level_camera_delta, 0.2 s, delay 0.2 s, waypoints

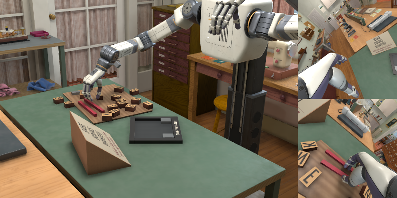R -258 685 1723, 1 100 0, -81 0 -59, 22, tips 15 28 125, 23 65 126, 6 66 125, -10 40 66, -22 39 60. L 245 244 1220, 0 100 0, 80 0 60, 96, tips 15 12 123, 21 -106 124, 4 -106 125, -13 -107 122, -28 -104 102. Base. Camera 744, 0 37 93, 100 -1 0

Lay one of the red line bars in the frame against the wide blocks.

R497500502500501501499t500500499i500500500m500500499r500500500l500500500 L500501500 B500500500
